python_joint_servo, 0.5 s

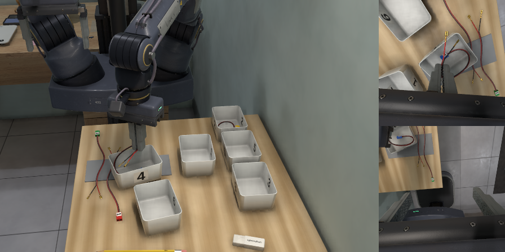R joints -24 19 4 80 -19 91 29, 435 -120 292, 0 0 -100, 0 -100 0, 110. L joints -19 52 4 65 -23 72 2, 571 41 100, 0 0 -100, -48 -88 0, 3. Torso joints 444. Camera 1345 49 659, -82 11 -55, 13 99 1
right.servo_j([-0.420, 0.328, 0.061, 1.393, -0.329, 1.587, 0.502])
right.gripper.move(0.110)
left.servo_j([-0.329, 0.909, 0.070, 1.133, -0.403, 1.258, 0.031])
left.gripper.move(0.003)
torso.move(0.444)

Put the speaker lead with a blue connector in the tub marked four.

left.servo_j([-0.236, 0.945, 0.182, 1.197, -0.518, 1.190, -0.548])
left.gripper.move(0.006)
